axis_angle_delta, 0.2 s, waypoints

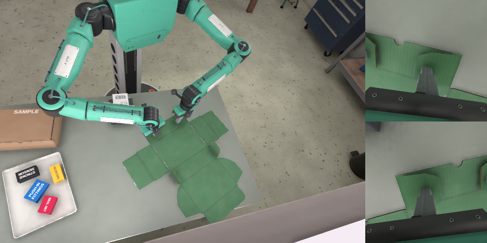R 546 -166 22, -2 20 -98, -6 98 20, 0. L 538 -18 24, 2 -20 -98, -7 98 -20, 0. Base. Camera 976 -490 1058, -35 40 -85, 54 82 17

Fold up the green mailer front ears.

right position: 0.6 -1.6 2.8; rotation: -0.99 -0.16 -0.02 2.6; gripper: 0.0
left position: 0.1 1.6 2.8; rotation: 1.00 0.06 0.00 2.5; gripper: 0.0
base: 0.0 0.0 0.0
